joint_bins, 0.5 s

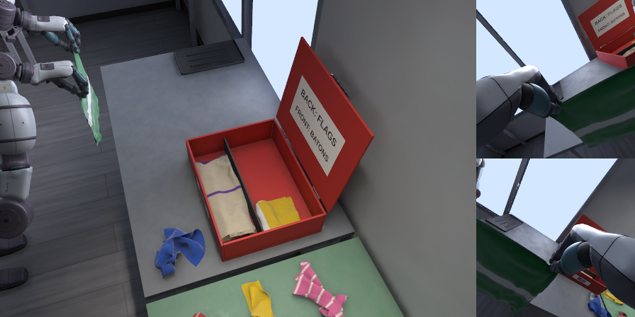R joints 78 31 -34 133 20 -105 46, 691 -110 307, 35 1 -94, 94 1 35, 0, tips 21 51 154, 30 66 156, 6 62 155. L joints 128 54 -92 132 40 -81 83, 694 135 308, 34 1 -94, -94 0 -34, 0, tips 21 -50 154, 30 -63 155, 6 -62 156. Torso joints 406. Base. Camera 844 -1278 1254, 21 59 -78, 94 -33 0

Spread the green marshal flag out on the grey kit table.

124 128 127 127 126 129 129 0 128 128 128 128 128 128 128 128 128 124 129 127 126 127 132 127 0 128 128 128 128 128 128 128 128 128 128 128 128 128
